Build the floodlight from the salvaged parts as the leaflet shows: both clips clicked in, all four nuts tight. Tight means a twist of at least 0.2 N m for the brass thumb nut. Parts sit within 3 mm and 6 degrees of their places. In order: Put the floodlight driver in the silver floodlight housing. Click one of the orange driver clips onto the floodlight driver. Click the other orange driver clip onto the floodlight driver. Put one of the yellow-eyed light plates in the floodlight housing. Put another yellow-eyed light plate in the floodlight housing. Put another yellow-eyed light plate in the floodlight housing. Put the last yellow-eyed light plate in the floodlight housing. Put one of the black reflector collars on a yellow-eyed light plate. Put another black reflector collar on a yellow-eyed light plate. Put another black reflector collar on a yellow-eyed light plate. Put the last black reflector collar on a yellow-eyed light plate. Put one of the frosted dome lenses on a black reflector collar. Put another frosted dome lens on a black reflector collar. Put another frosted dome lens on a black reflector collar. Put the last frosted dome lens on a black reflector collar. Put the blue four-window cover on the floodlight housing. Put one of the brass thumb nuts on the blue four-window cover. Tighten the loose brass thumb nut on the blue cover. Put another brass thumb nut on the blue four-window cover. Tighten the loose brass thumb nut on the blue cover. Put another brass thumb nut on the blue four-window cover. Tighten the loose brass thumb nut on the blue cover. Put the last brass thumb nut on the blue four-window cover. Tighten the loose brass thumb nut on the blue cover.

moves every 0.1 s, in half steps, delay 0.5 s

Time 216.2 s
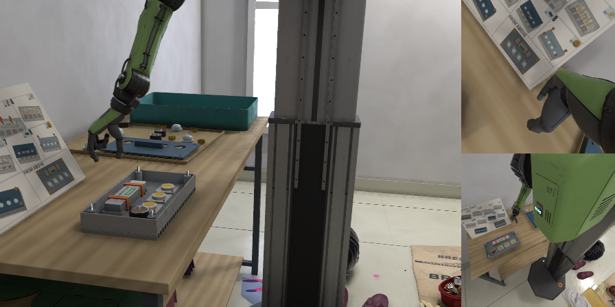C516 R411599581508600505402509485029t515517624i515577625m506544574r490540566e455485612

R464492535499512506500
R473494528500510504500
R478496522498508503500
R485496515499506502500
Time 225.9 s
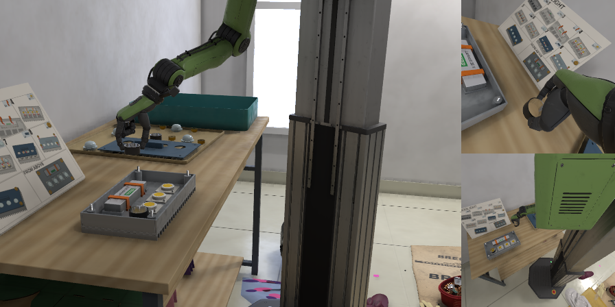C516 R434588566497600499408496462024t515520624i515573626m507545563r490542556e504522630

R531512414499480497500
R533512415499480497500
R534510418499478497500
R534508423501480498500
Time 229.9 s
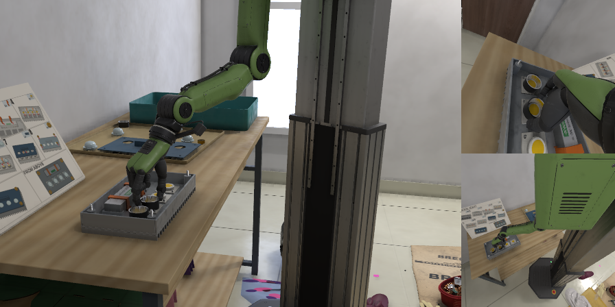C516 R455603508500600500438500422028t516516625i514577625m507543569r490542561e514532580

R473476579498522499500
R472488583498524499500
R474498584499524497500
R476502585501524498500
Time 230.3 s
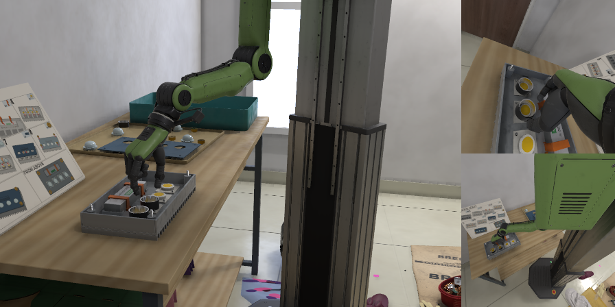C516 R452594513500600499433499425029t515516625i514577625m507544574r490540566e515533586

R475500587501522498500
R477500588500522500500
R477500588501522498500
R477502588501522498500
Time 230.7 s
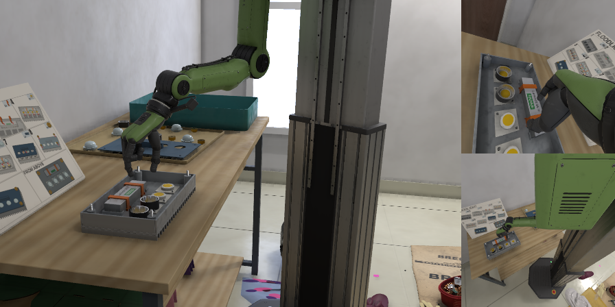C516 R447591530500600498421499438029t515516625i514577625m507544574r490540566e514532601

R476504585501522498500
R479506587501522498500
R482506586502522497500
R484506587502522497500
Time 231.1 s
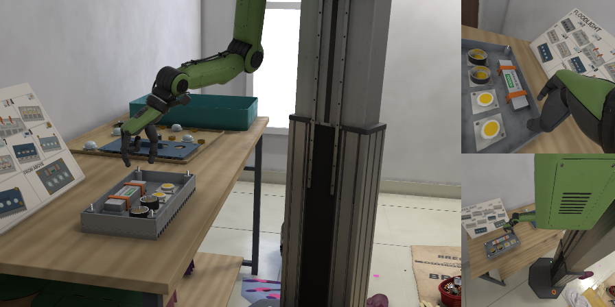C516 R442591549501600498412500452029t515516625i514577625m507544574r490540566e510528617

R484506587504522497500
R486506588504522497500
R486506588501524498500
R486504588501524498500
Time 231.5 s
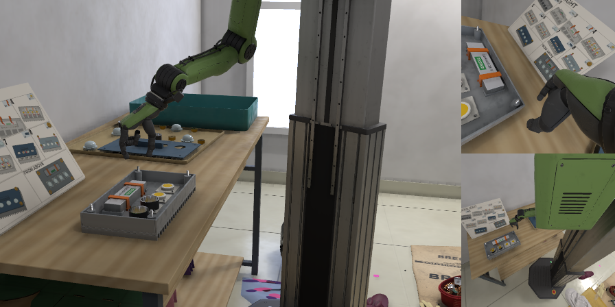C516 R438593567502600498405502468029t515516625i514577625m507544574r490540566e505522630

R487502586503522499500
R487502586504522497500
R489502585503524499500
R491502586503524499500
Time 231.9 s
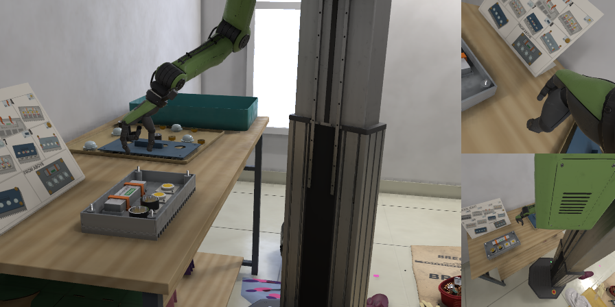C516 R435594586504600499401504484029t515516625i514577625m507544574r490540566e501514642

R491500586503524499500
R491498586504524500500
R491500586503524502500
R494500586502524501500
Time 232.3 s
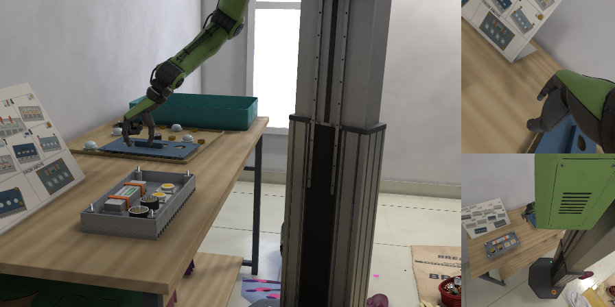C516 R432595605505600500400505502029t515516625i514577625m507544574r490540566e496504651

R497500588502524501500
R498500586503524502500
R498500586503524502500
R501500585503524504500
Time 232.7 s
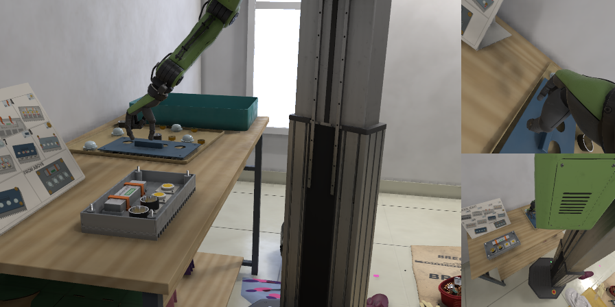C516 R430595624505600501402505520029t515516625i514577625m507544574r490540566e493496657

R504500584501524503500
R507502579501524503500
R509506571500522504500
R509508562501520503500
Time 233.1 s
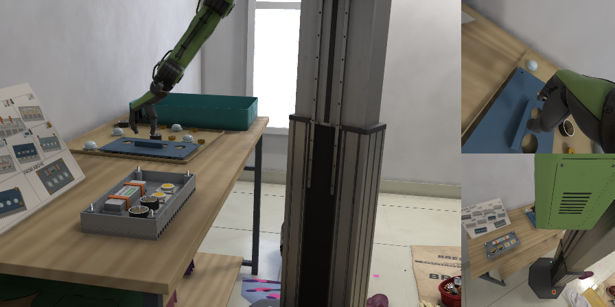C516 R429595643504600501407503537029t515516625i514577625m507544574r490540566e490490660

R510512551501518503500
R511514543499516502500
R511514534499512502500
R507512524499510502500
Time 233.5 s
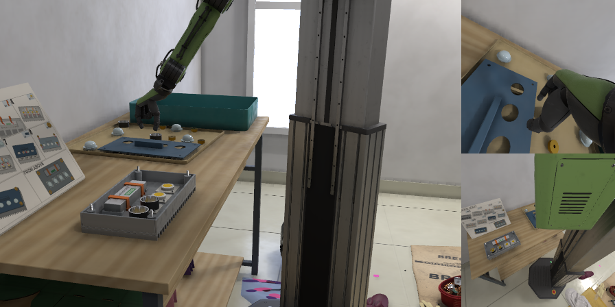C516 R430596660501600500415501553029t515516625i514577625m507544574r490540566e491487662

R506508515
R503502506500504500500
hold
hold
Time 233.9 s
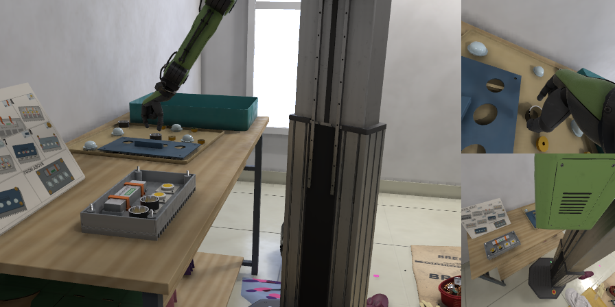C516 R433598669500600500422500562029t515516625i514577625m507544574r490540566e493489661

R500516504t500498500i501503500
R501530507501500498500
R502532505501502498500
R500524500
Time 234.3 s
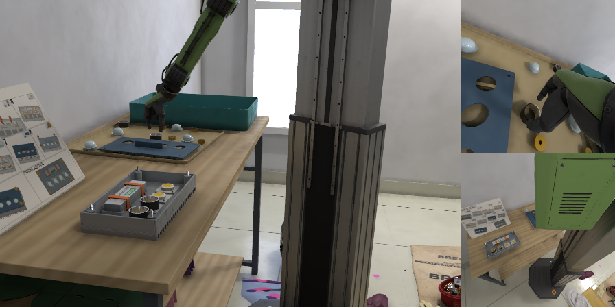C516 R433600672499600500424500565029t515516625i514577625m507544574r490540566e493490661

R500516500
R500510500
R500506500
hold
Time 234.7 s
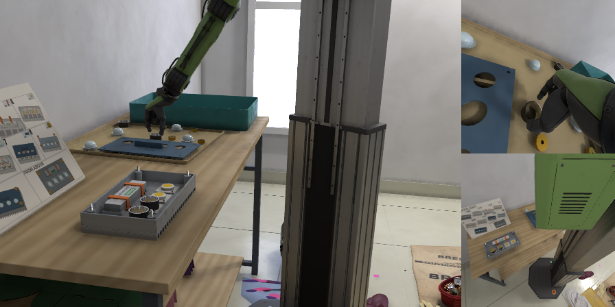C516 R434604673500600500424500565032t515515625i515579625m507544574r490540566e495496657

hold
hold
Rt500506500i500495500
hold
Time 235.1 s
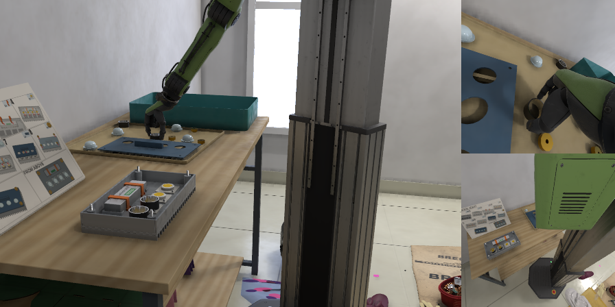C516 R434607673500600500424500566032t515515625i515580625m507544574r490540566e495499655

Ri500495500
Rt500504500i500495500
Rt500501500i500498500
Rt500505499i500495499m500500499r500500499
Rt500509498i500492498m500500497r500500497
hold
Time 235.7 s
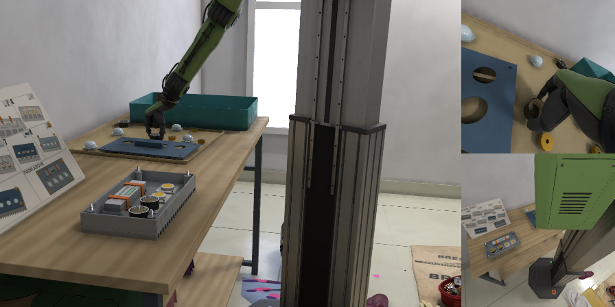C516 R434607673500600500424500566025t515519625i515576625m507544574r490540566e495499655

R500490500t500509499i501491499m500500497r500500497
R500472500m500500497r500500497
R498456495502498501500m500500497
R495448484500492500500m500500497r500500497
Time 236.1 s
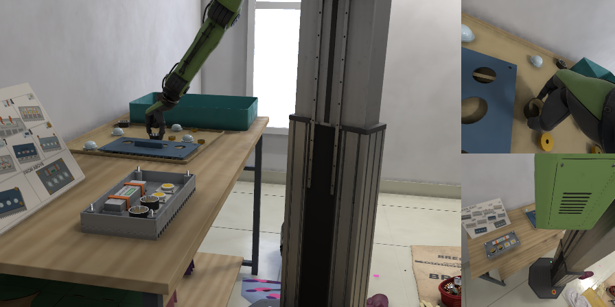C516 R434607673500600500424500566023t515520624i515574625m507544573r490540565e495499655

R492452461501484498500
R488462434502476497500m500500497r500501497
R486474417501472494500
R492486411501472494500m500500497r500501498
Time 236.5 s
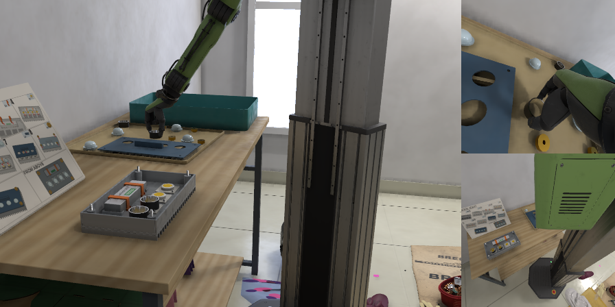C516 R433602672499600501424499565023t515521625i515574625m507544569r490541561e494493659

R498496409498472495500
R502498410498472495500m500501498r500501499
R506500410497474496500
R507500408497474496500
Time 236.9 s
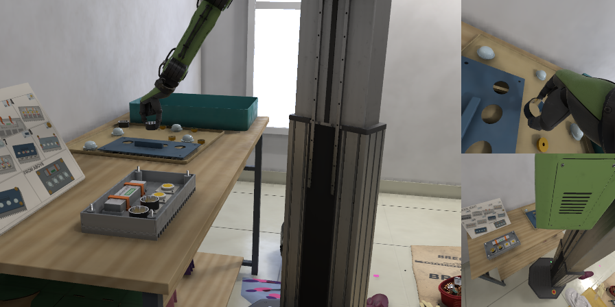C516 R431593660502600502415501552023t515521625i515574625m507544565r490541558e489484663

R508500411497474496500
R509500409497474498500
R511500410497474498500
R514498409497474498500
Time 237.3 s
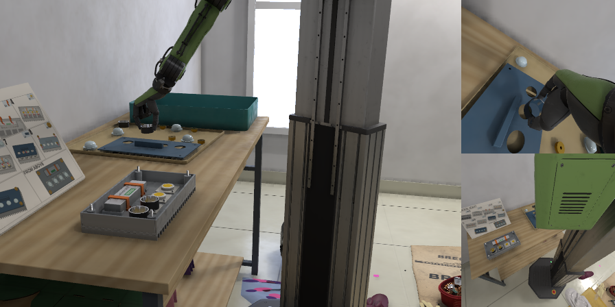C516 R431593641505600502406504534023t515521625i515574625m507545563r490542556e490487661

R515498410496474500500
R517498411496474500500
R517496411497474501500
R517494411497474501500
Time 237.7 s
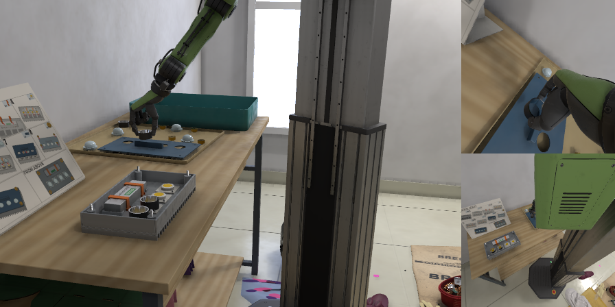C516 R433593621507600502401506515023t515521625i515574625m507545563r490543556e493494658

R517494411496474503500
R520492410496474503500
R521490409496474503500
R522490411496476503500
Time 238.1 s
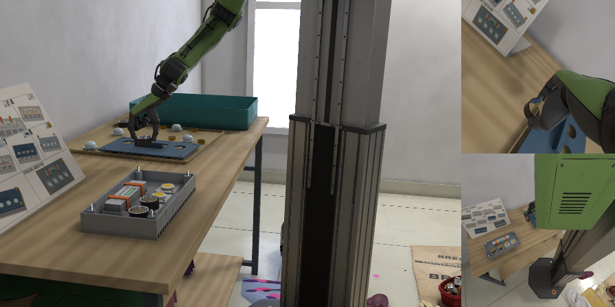C516 R437592602506600501400506495023t515521625i515574625m507545563r490543556e498503652

R522490411498476503500
R522490411498476503500
R524490411497476505500
R524492411497476505500
